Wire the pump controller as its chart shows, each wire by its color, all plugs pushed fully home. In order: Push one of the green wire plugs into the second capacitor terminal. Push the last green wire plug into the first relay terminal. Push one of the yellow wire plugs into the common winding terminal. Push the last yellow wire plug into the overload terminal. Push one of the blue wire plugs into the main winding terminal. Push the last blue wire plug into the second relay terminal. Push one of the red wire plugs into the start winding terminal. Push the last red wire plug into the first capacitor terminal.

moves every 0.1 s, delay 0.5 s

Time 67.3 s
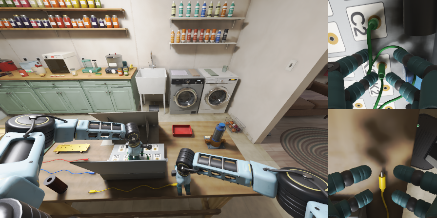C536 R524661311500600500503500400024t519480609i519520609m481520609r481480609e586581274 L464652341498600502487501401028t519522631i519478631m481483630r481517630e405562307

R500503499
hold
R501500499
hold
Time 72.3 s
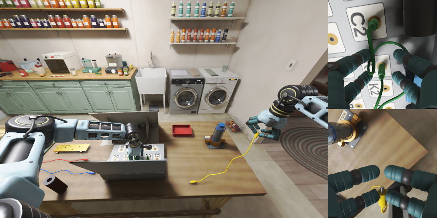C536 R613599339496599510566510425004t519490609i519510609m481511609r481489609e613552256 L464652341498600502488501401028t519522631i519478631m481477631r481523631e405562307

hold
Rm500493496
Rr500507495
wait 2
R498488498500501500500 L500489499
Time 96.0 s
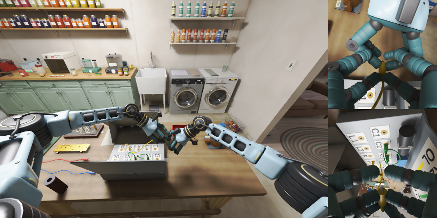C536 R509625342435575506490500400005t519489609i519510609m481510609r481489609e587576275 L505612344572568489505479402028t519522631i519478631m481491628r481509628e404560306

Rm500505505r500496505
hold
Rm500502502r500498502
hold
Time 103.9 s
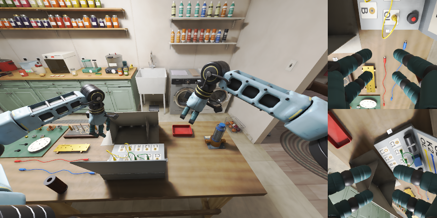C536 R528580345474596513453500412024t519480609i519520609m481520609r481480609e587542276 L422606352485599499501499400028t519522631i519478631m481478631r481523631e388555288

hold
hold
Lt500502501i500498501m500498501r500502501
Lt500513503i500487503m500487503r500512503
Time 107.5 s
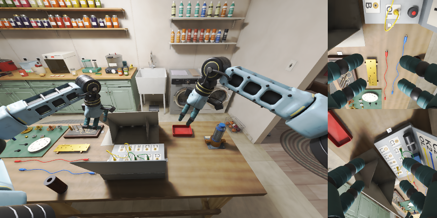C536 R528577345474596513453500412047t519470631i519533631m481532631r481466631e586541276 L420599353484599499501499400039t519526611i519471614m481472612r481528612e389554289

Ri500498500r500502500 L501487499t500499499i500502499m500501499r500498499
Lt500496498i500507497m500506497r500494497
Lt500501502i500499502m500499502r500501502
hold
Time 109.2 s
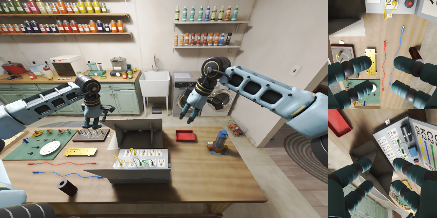C536 R528577345474596514453500412027t519478631i519522631m481522631r481478631e584540276 L419598353484599499501500400024t519520609i519480609m481480609r481520609e386553289

B495558544
B495558544
B495556542
B495553540
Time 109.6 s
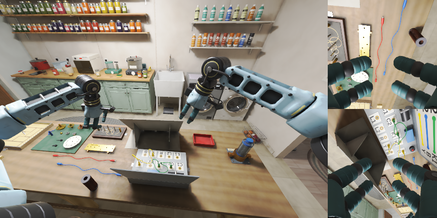C536 R528577345474596513453500412027t519478631i519522631m481522631r481478631e586540276 L420598353484599499501499400024t519520609i519480609m481480609r481520609e388553288

B496548537
B497543532
B498536527
B498529522
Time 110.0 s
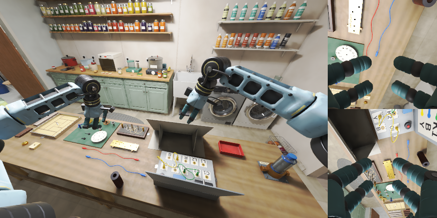C536 R528577345475596513453500412027t519478631i519522631m481522631r481478631e586540276 L420599353484599499501499400024t519520609i519480609m481480609r481520609e389553288

B498520516
B499512509
hold
hold
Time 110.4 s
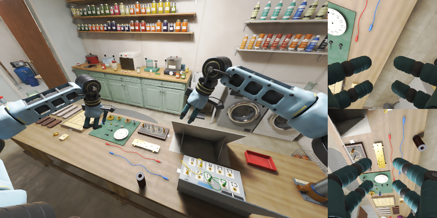C536 R529577345475596513453500412027t519478631i519522631m481522631r481478631e588540276 L421599353484599499501499400024t519520609i519480609m481480609r481520609e390553288

hold
hold
hold
hold
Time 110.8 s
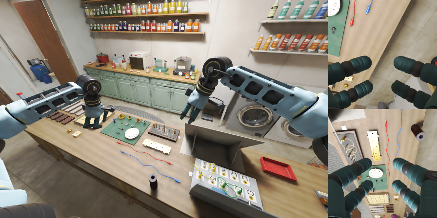C536 R529577345475596513453500412027t519478631i519522631m481522631r481478631e589540275 L421599353484599499501499400024t519520609i519480609m481480609r481520609e390553288

hold
hold
hold
L502502500500494500500
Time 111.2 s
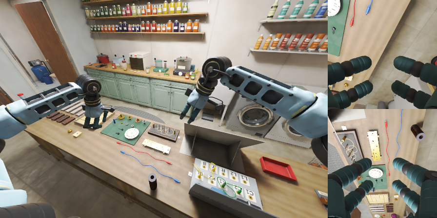C536 R528577345474596513453500412027t519478631i519522631m481522631r481478631e585540276 L420598353484599499501499400024t519520609i519480609m481480609r481520609e388553289

L501506502500488499500
L501513505500478499500
L502518508501471498500
L504523509501466498500
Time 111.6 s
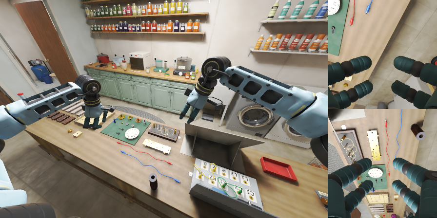C536 R528577345475596513453500412027t519478631i519522631m481522631r481478631e587540276 L420599353484599499501499400024t519520609i519480609m481480609r481520609e389553289

L504525510502464498500
L504528510502464498500
L503529511502464499500
L502531511502464499500
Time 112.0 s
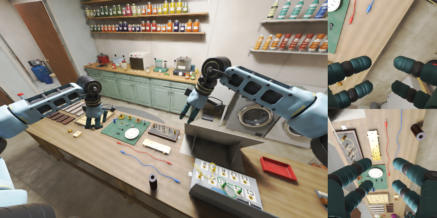C536 R528577345474596513453500412027t519478631i519522631m481522631r481478631e586540276 L420600354485599497513499401024t519520609i519480609m481480609r481520609e389553290

L502532511503464499500
L502534511503464499500
L502534510503464499500
L502535510503464499500e509505511
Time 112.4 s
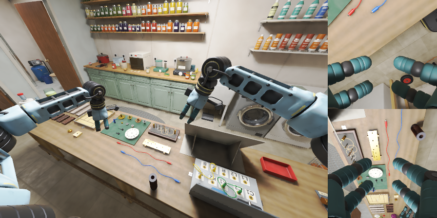C536 R528577345474596513453500412027t519478631i519522631m481522631r481478631e586540276 L421609358489599493552499414024t519520609i519480609m481480609r481520609e392554293

L501535509503464499500e508505510
L501536508503464499500
L500536508504464500500
R500499498 L501537507503464500500
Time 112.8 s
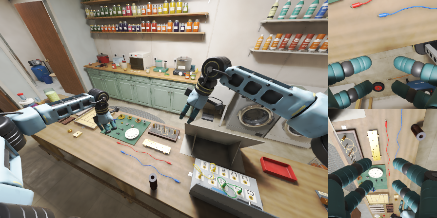C536 R528577345474596514453500412027t519478631i519522631m481522631r481478631e586540276 L422620362494599491582500443024t519520609i519480609m481480609r481520609e395556297

L501537507503464501500
L501537506503464501500
L501537506503465501500
L500537504503465501500
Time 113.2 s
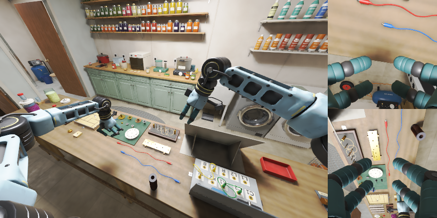C536 R528577345474596513453500412027t519478631i519522631m481522631r481478631e586540276 L422633366499600492599500483024t519520609i519480609m481480609r481520609e398558300

L501537503503464501500
L500537502503464502500
L500537501503464502500
L500534500502468502500
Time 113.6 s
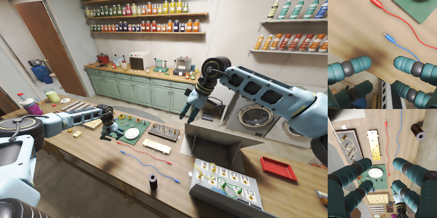C536 R528577345474596514453500412027t519478631i519522631m481522631r481478631e586540276 L423646369501600494597500526024t519520609i519480609m481480609r481520609e401562304

L501530499502472501500
L501525499501481501500
L501519498501488501500
L501511498
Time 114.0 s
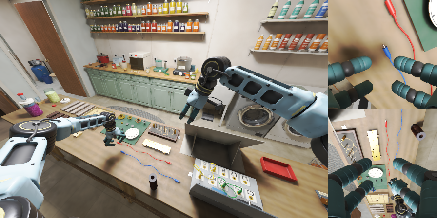C536 R528577345474596513453500412027t519478631i519522631m481522631r481478631e586540276 L423659371501600498577500563024t519520609i519480609m481480609r481520609e406567306

hold
hold
hold
L499507499
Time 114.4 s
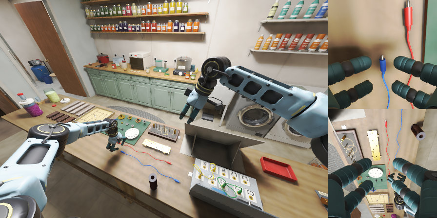C536 R528577345474596513453500412027t519478631i519522631m481522631r481478631e586540276 L422671371500600499552500586024t519520609i519480609m481480609r481520609e410573308

L498516499501500500500
L499523499
L500523499
L500519498
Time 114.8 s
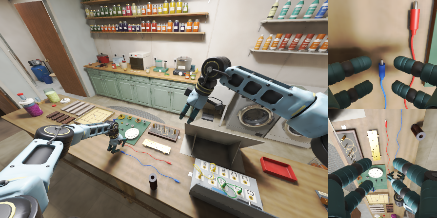C536 R528577345474596513453500412027t519478631i519522631m481522631r481478631e586540276 L422674371500600500547500588024t519520609i519480609m481480609r481520609e412575309

L501513498
L501507498
L501503499
L501501498
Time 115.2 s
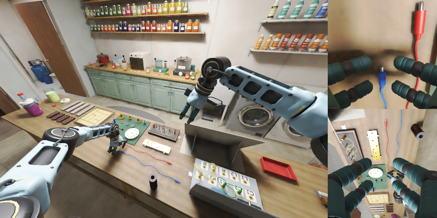C536 R528577345474596513453500412027t519478631i519522631m481522631r481478631e586540276 L422679372500600500547500588024t519520609i519480609m481480609r481520609e414578309

hold
L500500498
hold
hold
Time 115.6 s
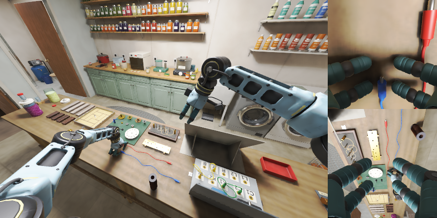C536 R528577345474596513453500412027t519478631i519522631m481522631r481478631e586540276 L422684372500600500548500588024t519520609i519480609m481480609r481520609e418583309

Lt500495500i500505500m500505500r500495500
hold
Lt500495500i500505500r500495500
L501499498t500495500i500505500m500505500r500495500
L501499498t500495500i500505500m500505500r500495500
hold
Lt500499499i500502499m500502499r500498499
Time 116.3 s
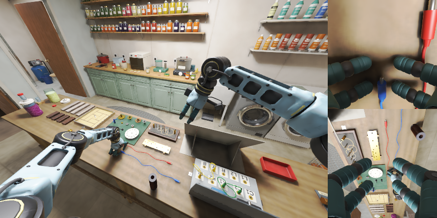C536 R528577345474596513453500412027t519478631i519522631m481522631r481478631e586540276 L422684372500600501547499588023t519519609i519481609m481481609r481519609e419583310

Lt500498498i500504497m500504497r500495497
Lt500497497i500506495m500507495r500493495
hold
Lt500497498i500505497m500508495r500492495
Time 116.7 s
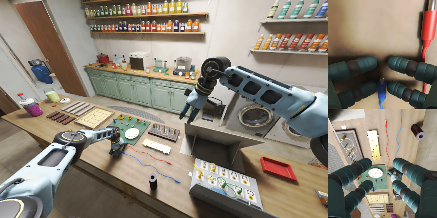C536 R528577345474596513453500412027t519478631i519522631m481522631r481478631e586540276 L422685372500600501547499588009t519513609i519487609m481487609r481513609e419583310

Li500502500m500507496r500493496
hold
Lt500503503i500495504m500501501r500499501
Lm500501502
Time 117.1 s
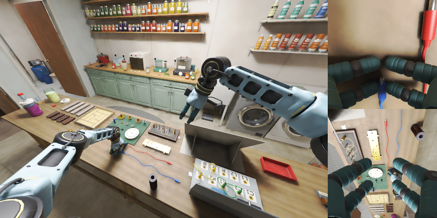C536 R528577345474596513453500412027t519478631i519522631m481522631r481478631e586540276 L422685372500600501547500588002t519510607i519491607m481488608r481511608e419583310

L500494498i500496504
L500486498500499500500i500498502m500502501r500498501
L496471499500498500500m500503500
L491454499501497501500r500497499
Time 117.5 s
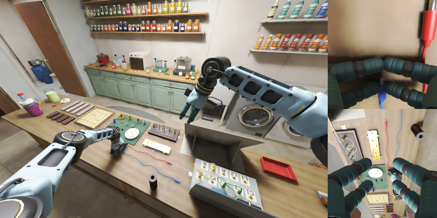C536 R528577345474596513453500412027t519478631i519522631m481522631r481478631e586540276 L422685372500600501547500588000t519508606i519494605m481489608r481511608e419583310

L482443499501495501500m500504498
L474440499502493501500
L466443500502492501500m500504497r500496497
L461447502502491501500
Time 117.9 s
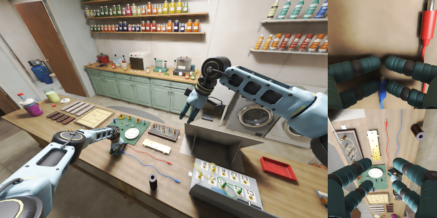C536 R528577345474596513453500412027t519478631i519522631m481522631r481478631e586540276 L422683372500600501547499588004t519511609i519490609m481488611r481512610e418582310

L456451503501491501500
L452454504501490502500m500504496r500496496
L449457504502490502500
L447460503502490502500
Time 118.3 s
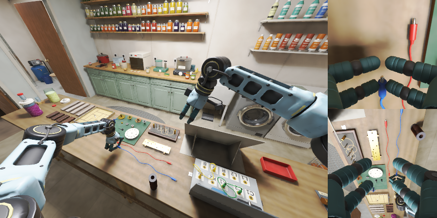C536 R528577345474596513453500412027t519478631i519522631m481522631r481478631e586540276 L416667372499600502543499590005t519511609i519490609m481488611r481512611e406571306

L449463502502490502500r500495496
L454467502502490502500m500504497
L463473501502491503500
L474480500502493502500m500505497r500495497
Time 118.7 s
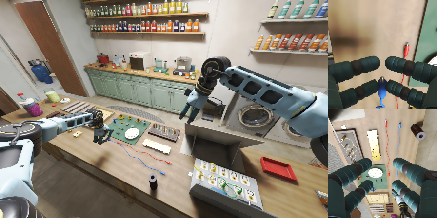C536 R528577345474596513453500412027t519478631i519522631m481522631r481478631e586540276 L402650374497600504533497594005t519511609i519490609m481489610r481512610e399564301

L484486499501495502500
Lr500494497
hold
hold
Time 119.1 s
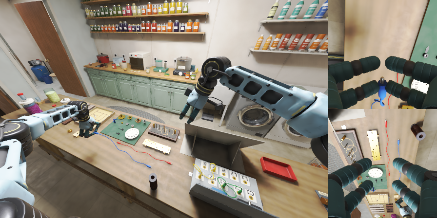C536 R528577345474596513453500412027t519478631i519522631m481522631r481478631e587540276 L384637376495600506521495598005t519511609i519490609m481489609r481511609e396561298

hold
Lr500494496
L501498498
L502490498m500506496
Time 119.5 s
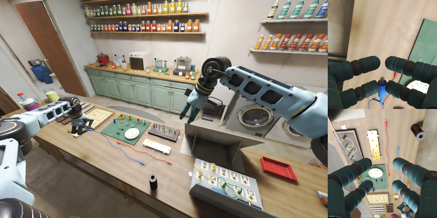C536 R528577345474596513453500412027t519478631i519522631m481522631r481478631e587540276 L377632376493599507515494599005t519511609i519490609m481489609r481511609e396560298

R501500498500498500500 L504479498
R502501499499490498500 L511466497500501497500
R502503501498480495500 L518458495499502494500
R502505502498472492500 L527459494499504491500r500493495
R501507502498468491500 L534464492498504490500
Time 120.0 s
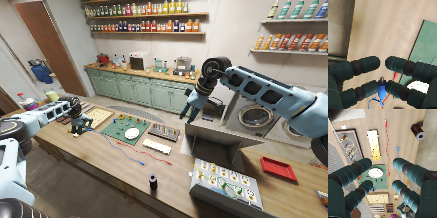C536 R528577345474596513453500412027t519478631i519522631m481522631r481478631e587540276 L377632376492599507515494599005t519511609i519490609m481489609r481511610e396560298

R501508502499467491500 L540472492498505489500m500507496
R500509502500467491500 L545477491497505489500
R500509502501467491500 L549482490497505489500
R500510501502466491500 L552487489497505489500e501495500
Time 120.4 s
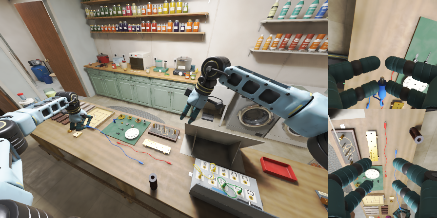C536 R529577345475596510462500407027t519478631i519522631m481522631r481478631e584541277 L380622376495600507515494599005t519511609i519490609m481489609r481511610e394558296

R500510500503466491500 L554491489497504489500r500493495
R498511500504466491500 L555494488496504489500
R498511500505466492500 L557498488496505489500m500507496
R497512499506466492500 L558501488496505489500r500492495
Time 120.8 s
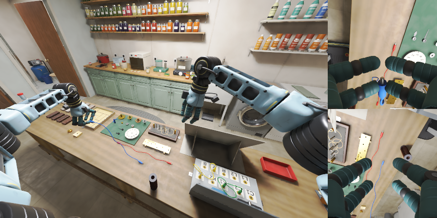C536 R529580346484599500499500400027t519478631i519522631m481522631r481478631e575541280 L392612374507600505520494598005t519511609i519490609m481489609r481511609e392556294

R497512499506466493500 L559503488496505489500
R497512498507466493500 L560505487496505489500
R497512498507466494500 L561507487496505489500
R496512497508467495500 L561509487496505489500
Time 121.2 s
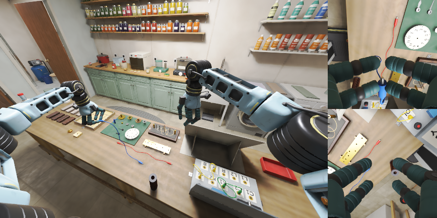C536 R529584347495600498539500408027t519478631i519522631m481522631r481478631e568542282 L410609371518598501524494597005t519511609i519490609m481489609r481511609e392555293

R495513497508467496500 L562511487496504489500
R496513496509467497500 L562512487496504489500m500508495
R496513496509466497500 L562513487496504489500
R496513496509466498500 L561515487496505490500e517503519
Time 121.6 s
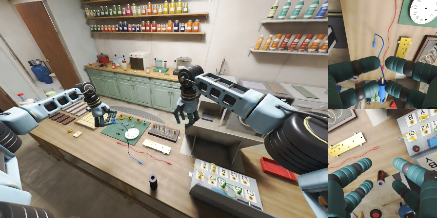C536 R528589348504600504572500430027t519478631i519522631m481522631r481478631e568543282 L429610367530595495529496596005t519511609i519490609m481489609r481511609e393556295

R495514495509466499500 L560516486496505490500r500492494e519503519
R495514495509466501500 L559517487496505490500e522505520
R495514495509466502500 L558518487495504490500e523509519
R495514495509467502500 L557518488495504490500m500508495
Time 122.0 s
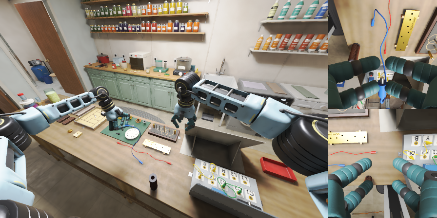C536 R526593348506599515593500464027t519478631i519522631m481522631r481478631e573544281 L450613363540591489534496594005t519511609i519490609m481489609r481511609e396557298

R495515495509467503500 L556519487495504490500
R495515495509467504500 L554519488495504490500
R495515495508466505500 L551519488495504490500
R494515495508467506500 L548519489495504490500
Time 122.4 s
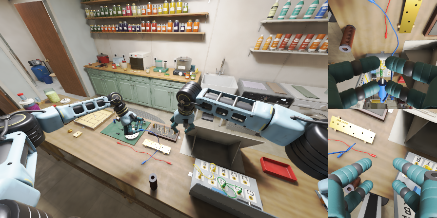C536 R524598347499596527600500503027t519478631i519522631m481522631r481478631e580546280 L470618358549585482539497592005t519511609i519490609m481489609r481511609e402558304

R494515496507468506500 L544518489495504490500
R494515497506470506500 L538516490495504491500
R495513498505474505500 L530514492496503493500
R495511498504478505500 L523511494497502494500
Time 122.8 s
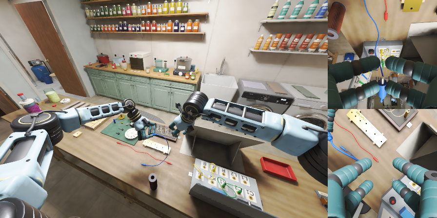C536 R521603346484593534591500542027t519478631i519522631m481522631r481478631e588551277 L488624354557578474544498590005t519511609i519490609m481489609r481511609e410562310

R494510499503484504500 L516507495498501496500m500509494r500491493
R494509500502490503500 L510504496499501497500
R495507500 L505501497
hold
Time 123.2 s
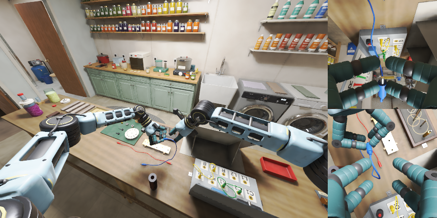C536 R518608345466588532569500573027t519478631i519522631m481522631r481478631e593558275 L503630351563570466548499588005t519511609i519490609m481489609r481511609e420569315

hold
hold
R501504499502501501500
R500508500504501503500
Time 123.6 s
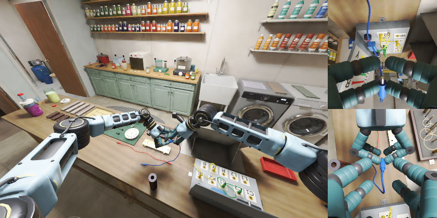C536 R516612345455585527551500586027t519478631i519522631m481522631r481478631e593563274 L510633349566565462550499586005t519511609i519490609m481489609r481511609e425573316

R499511500505501504500
R498511501505501505500
R496511502
R494511504
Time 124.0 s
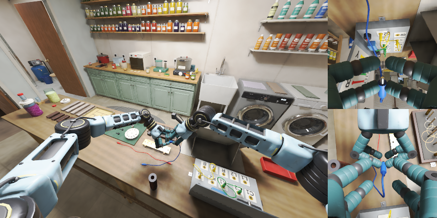C536 R515613346454585527550500586027t519478631i519522631m481522631r481478631e593564275 L510634349566564462551499586005t519511609i519490609m481489609r481511609e425573316

R493509503
R494507502501500500500
hold
R499501499
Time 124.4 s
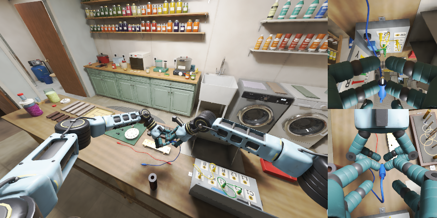C536 R515616347451581531551498586027t519478631i519522631m481522631r481478631e594566273 L510634349566564462550499586005t519511609i519490609m481489609r481511609e425573316

hold
hold
Rm500495500r500505500
Rm500491498r500509498 Lm500509493
